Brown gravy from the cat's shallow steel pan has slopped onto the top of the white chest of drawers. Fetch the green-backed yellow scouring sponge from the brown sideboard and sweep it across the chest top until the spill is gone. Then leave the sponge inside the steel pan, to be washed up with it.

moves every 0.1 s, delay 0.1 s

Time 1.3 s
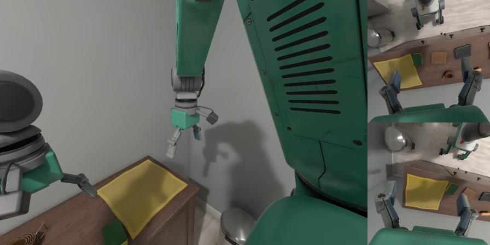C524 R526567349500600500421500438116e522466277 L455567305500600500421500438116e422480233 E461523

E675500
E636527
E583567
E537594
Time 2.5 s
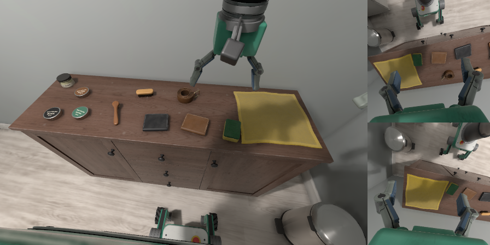C553 R604556299500600500401500511116e551454251 L522556317500600500401500511116e449469289 E506553

hold
hold
R490506505500501500481e501502506 L496499499
R481513513e504503509 L492499500
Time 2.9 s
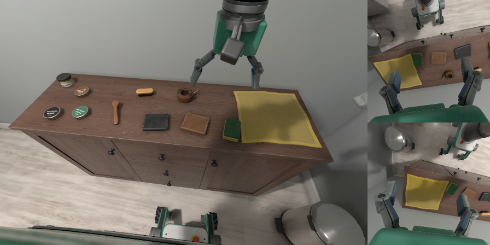C553 R604556299500600500401500511116e551454252 L522556317500600500401500511116e448468289 E506553

R473520519500502500500e506504512 L485499501
R469524523500503500500e511504515 L480499501
R466527525501503500500e511507519 L475498501
R465527526501503500500e509509522 L473498501
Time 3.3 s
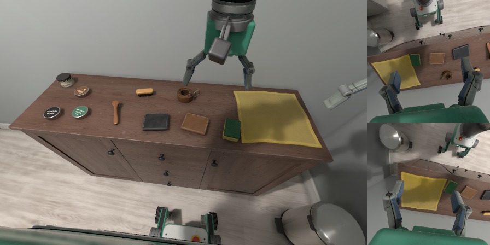C553 R592566308500600499401500514097e554456257 L516556318500600500401500511116e442467289 E506553

R465526525501503500500e507512524 L471498502
R466526525501503500500e505514526 L470499502
R466526525501503500500e503517527 L470499501
R466527525500503500500e502519528 L471499501
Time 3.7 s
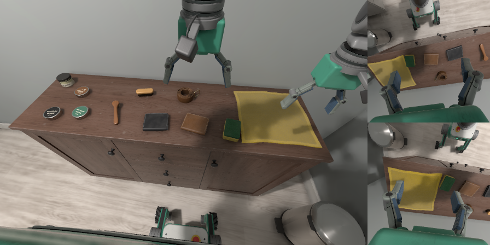C553 R580576318500600500402500518097e555460265 L506556319500600500401500511116e435465288 E506553

R467527525500503500500e500521529 L475498502
R467528525501503500500e499523529 L479498501
R469530523501503500500e499526529 L484499500
R471534521501503501500e499529529 L490499500
